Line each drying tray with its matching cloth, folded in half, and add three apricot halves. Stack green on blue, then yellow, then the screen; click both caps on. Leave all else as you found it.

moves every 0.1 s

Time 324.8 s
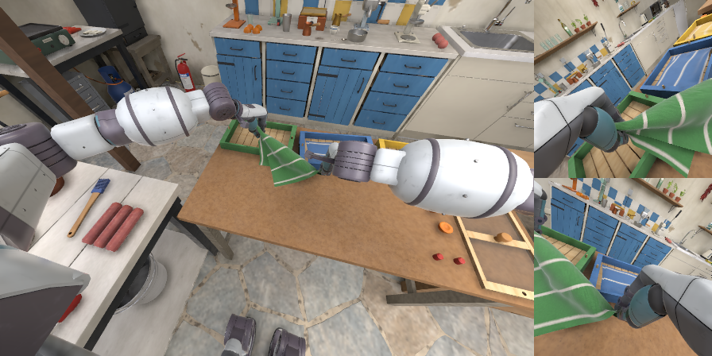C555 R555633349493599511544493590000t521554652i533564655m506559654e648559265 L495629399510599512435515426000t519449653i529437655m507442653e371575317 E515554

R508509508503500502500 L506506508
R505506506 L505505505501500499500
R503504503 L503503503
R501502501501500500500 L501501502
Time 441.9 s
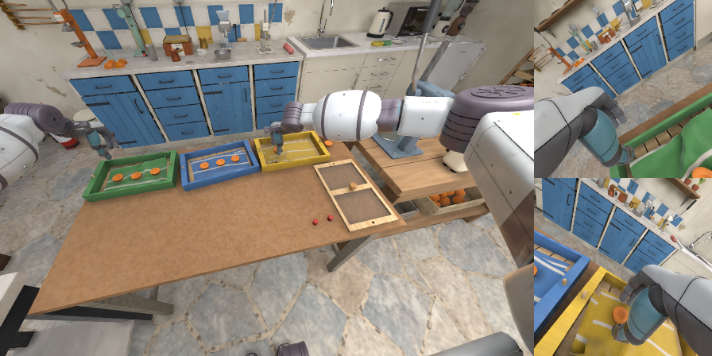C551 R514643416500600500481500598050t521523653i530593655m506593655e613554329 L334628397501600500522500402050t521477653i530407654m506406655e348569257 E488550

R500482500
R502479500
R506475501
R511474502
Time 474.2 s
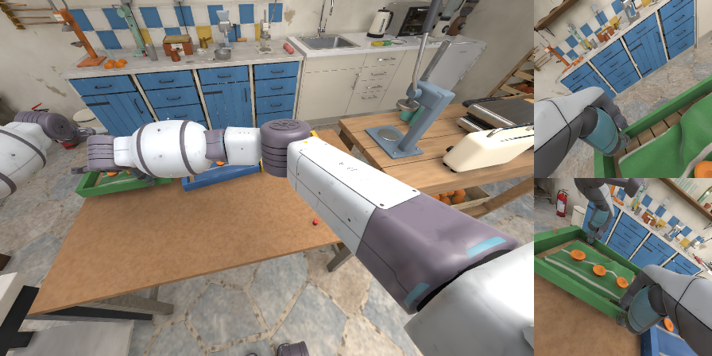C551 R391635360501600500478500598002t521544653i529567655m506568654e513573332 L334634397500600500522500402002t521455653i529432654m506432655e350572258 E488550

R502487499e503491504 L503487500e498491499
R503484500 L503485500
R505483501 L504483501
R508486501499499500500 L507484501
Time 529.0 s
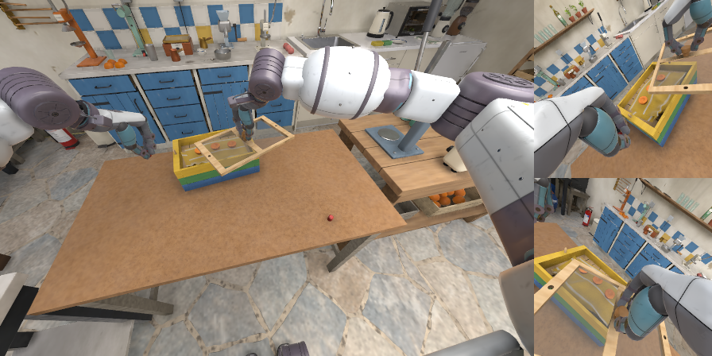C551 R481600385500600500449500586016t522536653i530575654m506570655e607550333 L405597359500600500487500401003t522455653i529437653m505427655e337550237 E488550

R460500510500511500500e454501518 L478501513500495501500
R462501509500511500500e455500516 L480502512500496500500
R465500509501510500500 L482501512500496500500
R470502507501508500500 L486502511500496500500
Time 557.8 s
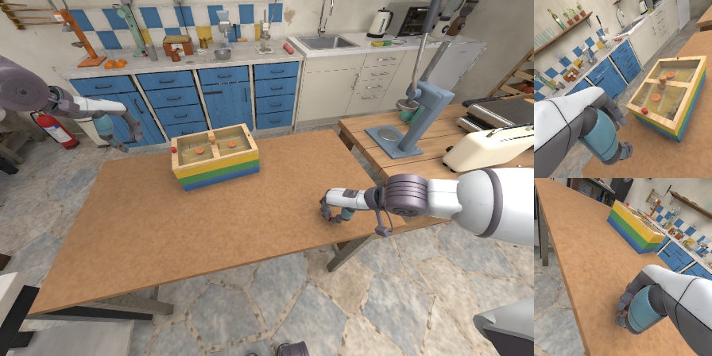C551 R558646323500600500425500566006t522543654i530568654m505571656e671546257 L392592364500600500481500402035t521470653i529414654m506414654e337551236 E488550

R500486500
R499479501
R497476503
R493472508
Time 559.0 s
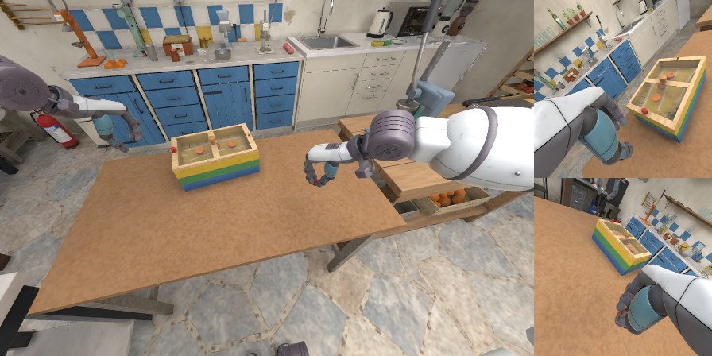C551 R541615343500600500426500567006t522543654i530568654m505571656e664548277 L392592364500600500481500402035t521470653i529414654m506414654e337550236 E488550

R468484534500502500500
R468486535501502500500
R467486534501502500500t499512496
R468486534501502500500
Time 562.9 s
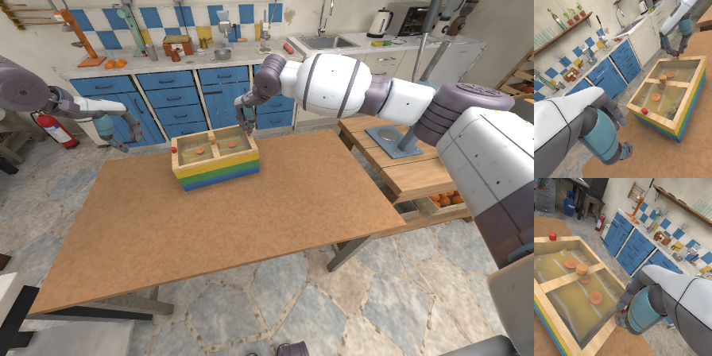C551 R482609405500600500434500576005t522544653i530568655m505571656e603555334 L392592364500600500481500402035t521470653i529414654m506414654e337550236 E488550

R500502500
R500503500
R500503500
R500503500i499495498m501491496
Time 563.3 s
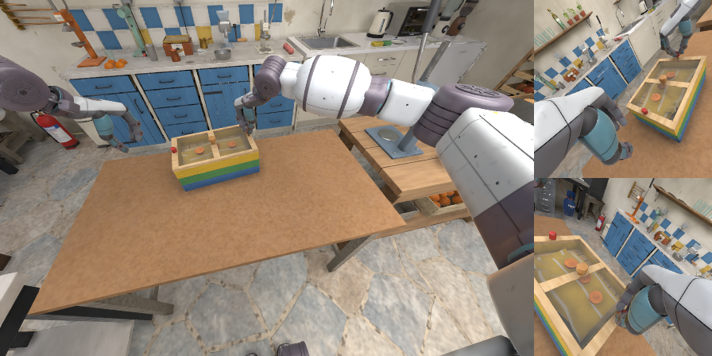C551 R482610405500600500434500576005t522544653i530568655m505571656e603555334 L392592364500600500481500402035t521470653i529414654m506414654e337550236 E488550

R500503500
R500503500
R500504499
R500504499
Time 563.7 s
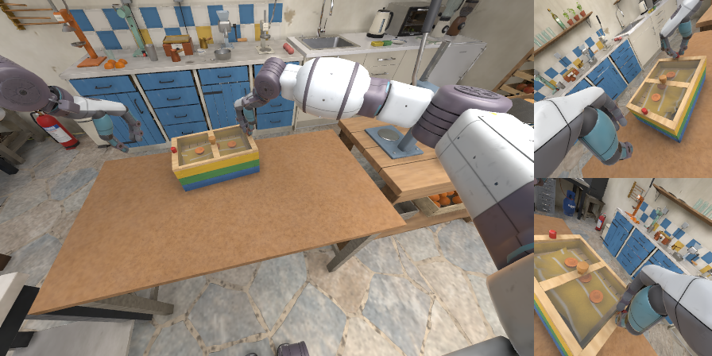C551 R482611405500600500434500576006t522543653i530568654m505571656e603556334 L392592364500600500481500402035t521470653i529414654m506414654e337550236 E488550

hold
R500503500
R500503501
R501504500
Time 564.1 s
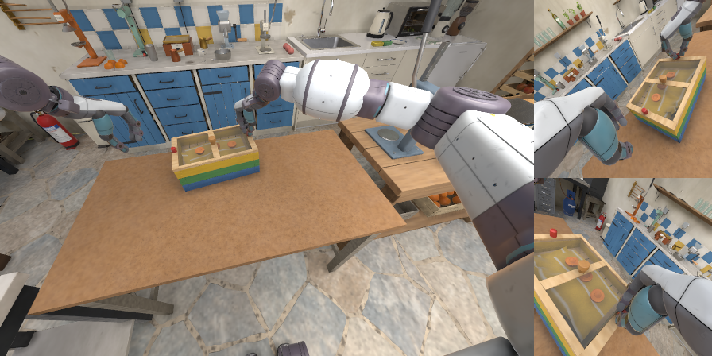C551 R482613405500600500434500576006t522543653i530568654m505571656e603557334 L392592364500600500481500402035t521470653i529414654m506414654e337550236 E488550

R501503500
R501503500
R500500500t499514496i500494498m502491496
Rt499515495i500493497
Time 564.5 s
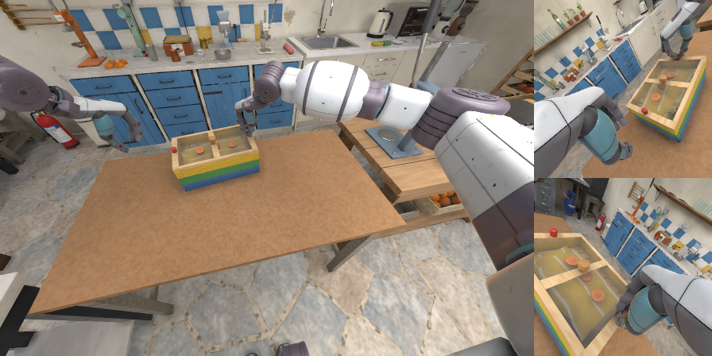C551 R482613405500600500434500576005t522543653i530568654m505571655e603557334 L392592364500600500481500402035t521470653i529414654m506414654e337550236 E488550

hold
hold
hold
hold
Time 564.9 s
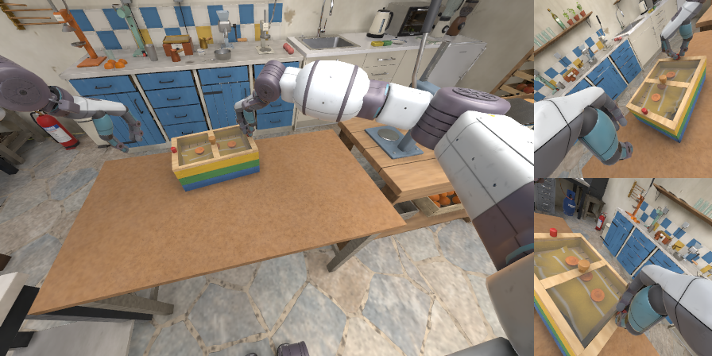C551 R482613405500600500434500576005t522543653i530567654m506571656e603557334 L392592364500600500481500402035t521470653i529414654m506414654e337550236 E488550

Rt499515496i499495499
R500503501t500517495i499494498m500490495
R501506501
R501509500t500518494i500492497m501489495
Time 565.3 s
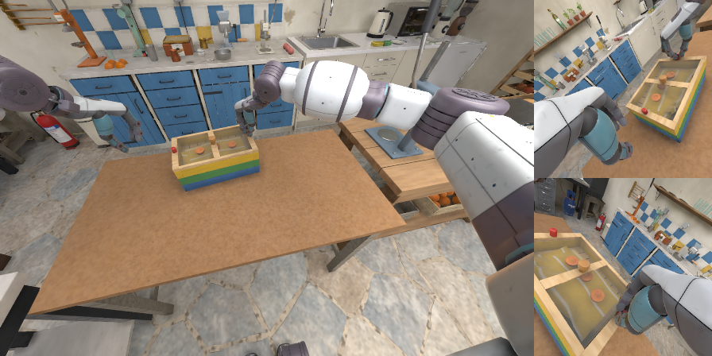C551 R482613405500600500434500575005t522543653i530567654m505571655e603557334 L392592364500600500481500402035t521470653i529414654m506414654e337550237 E488550

R501510501t500521493i500491497m501489495
R501512501t500523492i499490496m501488495
R501513501t500524491m501488494
R501513501t502524491i499488495m501490496
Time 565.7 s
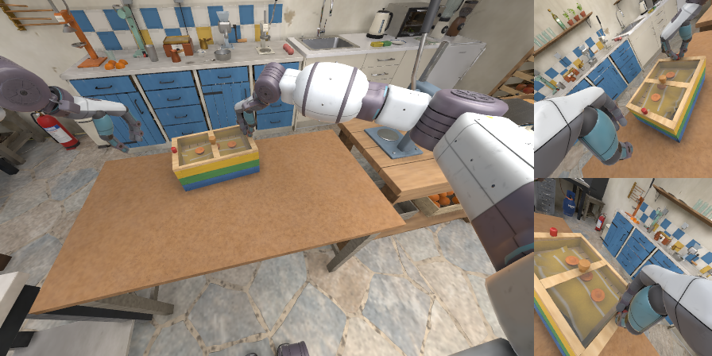C551 R482614406500600501434499575004t522544653i530566654m505571655e603558335 L392592364500600500481500402035t521470653i529414654m506414654e337550237 E488550

R501514501
R501515501
hold
hold
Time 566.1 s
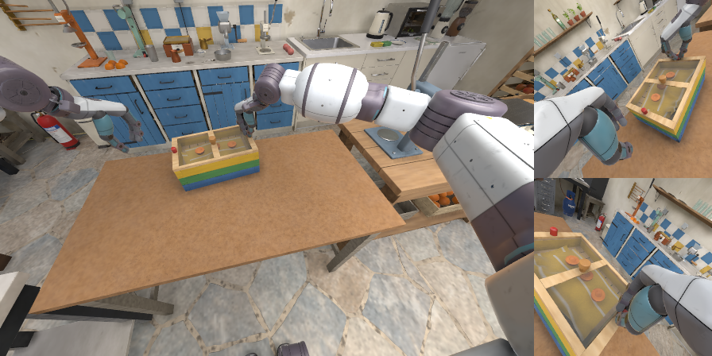C551 R482614406500600501434499576003t522544653i530565654m505571655e603558335 L392592364500600500481500402035t521470653i529414654m506414654e337550237 E488550

hold
R501515501
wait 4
R501506502499500500500
R501509501
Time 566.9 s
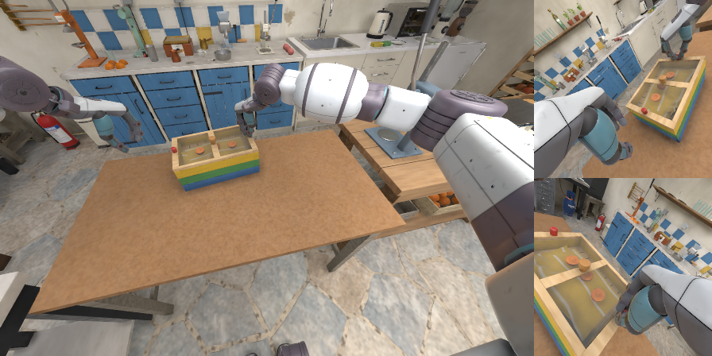C551 R482614405500600501434499575003t523544653i530565653m505571655e603558335 L392592364500600500481500402035t521470653i529414654m506414654e337550237 E488550

R501508501
R501506501
R501504501
R501502501
R501501501
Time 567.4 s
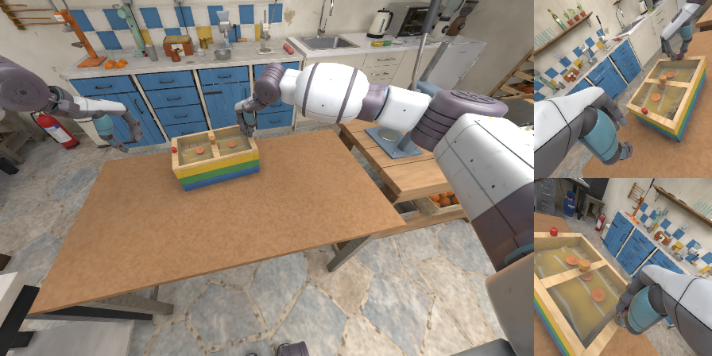C551 R482614405500600501434499575003t523544653i530565654m505571655e603558334 L392592364500600500481500402035t521470653i529414654m506414654e337550237 E488550

R501500501
hold
R501500501
Rt501517495i499493497m501492497
Rt501518494
Rt501520493i499491496m501491496
Rt501522492i499489495m501490496
Rt501524491m501489495
Ri499489495
R500499500
hold
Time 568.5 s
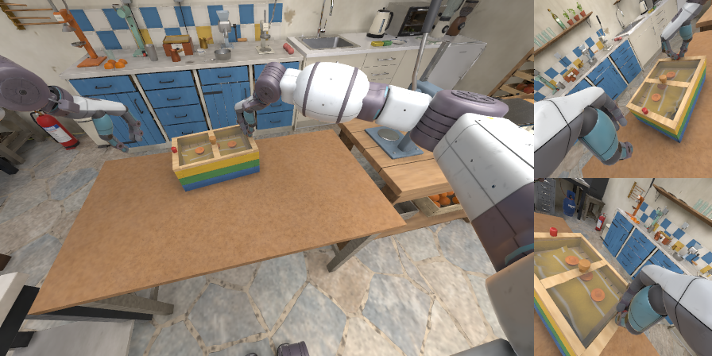C551 R482614405500600500434500575004t522544653i529566653m505571655e603558334 L392592364500600500481500402035t521470653i529414654m506414654e337550236 E488550

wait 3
Rt501512497i500494498m501495498
Rt501500500i500499500m500499500
Rt500499500i500501500m500501500
R500499500
Rt500500499i500501499m500501499
Ri500501500m500501500
Rt500496500i500506500m500505500
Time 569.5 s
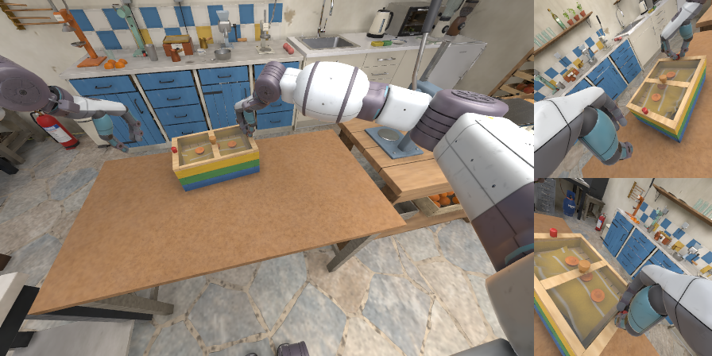C551 R482613405500600500434500576009t523541653i530568653m505573655e603558334 L392592364500600500481500402035t521470653i529414654m506414654e337550236 E488550

Rt499492500i500513500m501509499
Rt499489500i500516500m501510499
Rt499491500i500513501m501509500
Rt500496500m500505500
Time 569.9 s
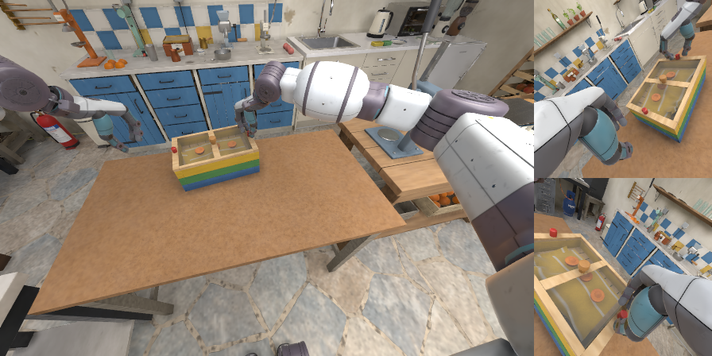C551 R482613405500600500434500576033t521531653i530584654m506584654e603558334 L392592364500600500481500402035t521470653i529414654m506414654e337550236 E488550

Ri500502501
hold
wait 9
R500499500
R500497500
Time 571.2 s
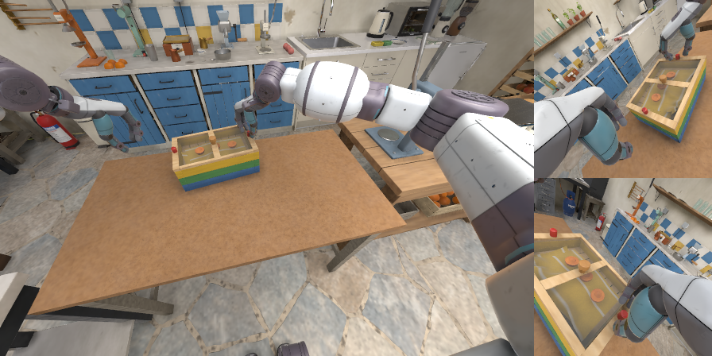C551 R482613405500600500434500576036t521530653i530586655m506586654e603558334 L392592364500600500481500402035t521470653i529414654m506414654e337550236 E488550

R500491500
R500486500
R501480500
R503478498e504487500
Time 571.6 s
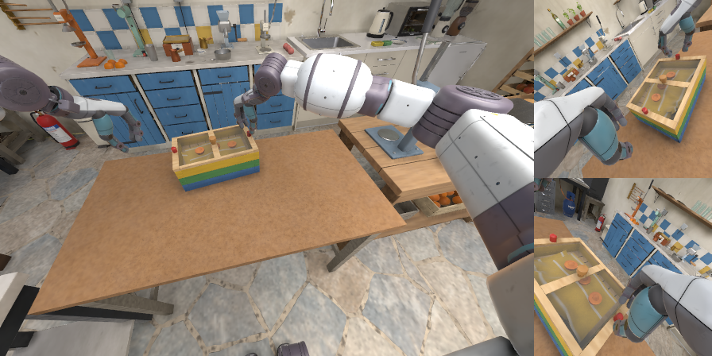C551 R482607405500600500434499575036t521530653i530586655m506586654e603556334 L392592364500600500481500402035t521470653i529414654m506414654e337550236 E488550

R509478495
R516480491
R524483487500501500500
R529484484
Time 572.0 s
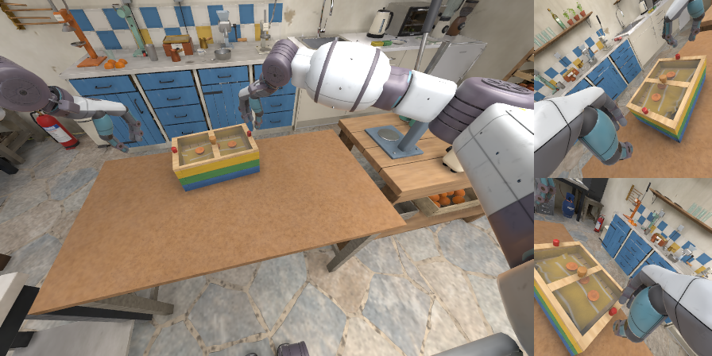C551 R489599401500600501435499576036t521530653i530586655m506587654e610552332 L392592364500600500481500402035t521470653i529414654m506414654e337550236 E488550

R532486482499501499500
R533485482499501499500
R533486482e531490482
R533485482499501500500
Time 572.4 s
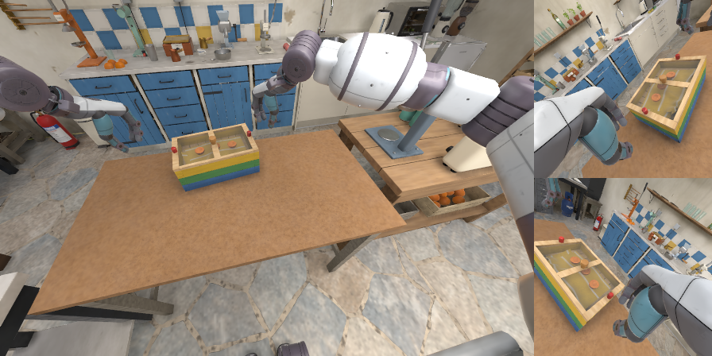C551 R503594394500600501436500577036t521530653i530586655m506586654e622549325 L392592364500600500481500402035t521470653i529414654m506414654e337550236 E488550

R533485482499501500500
R532486483499501500500
R528488485
R523491487499501500500
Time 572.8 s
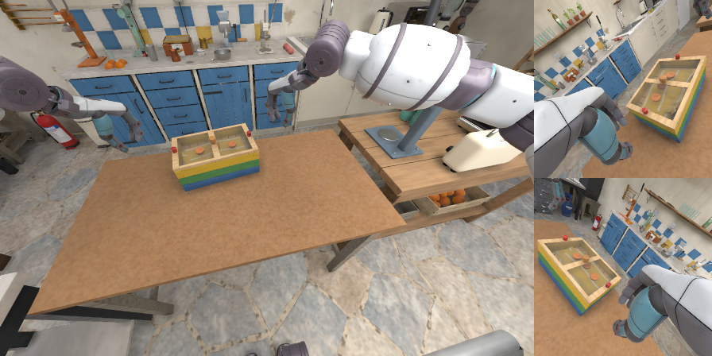C551 R515588387500600500437500578036t521530653i530586655m506586654e633546317 L392592364500600500481500402035t521470653i529414654m506414654e337550236 E488550

R515494492
R508497496
hold
hold
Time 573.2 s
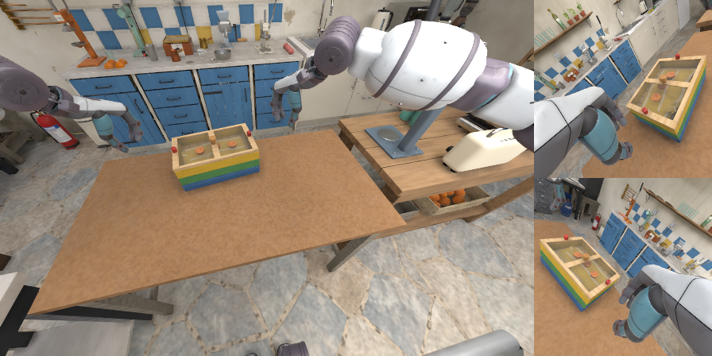C551 R518587385500600500437500578036t521530653i530586655m506587654e637546313 L392592364500600500481500402035t521470653i529414654m506414654e337550236 E488550

hold
hold
hold
hold
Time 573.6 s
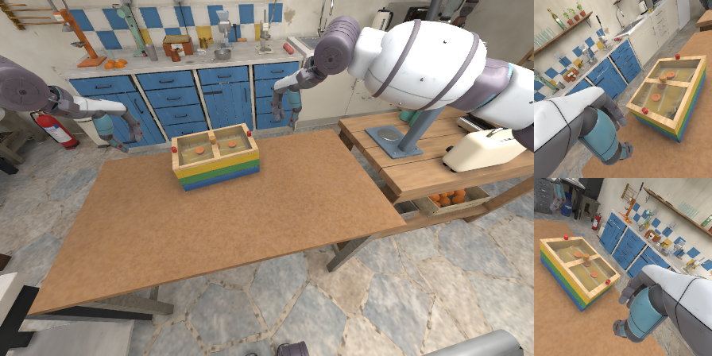C551 R518587385500600500438500578036t521530653i530586655m506587654e637546314 L392592364500600500481500402035t521470653i529414654m506414654e337550236 E488550

hold
hold
hold
hold
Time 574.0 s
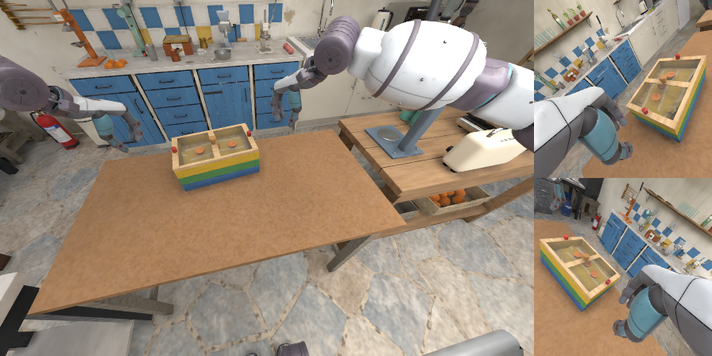C551 R518587385500600500438500578036t521530653i530586655m506587654e637546314 L392592364500600500481500402035t521470653i529414654m506414654e337550236 E488550

done
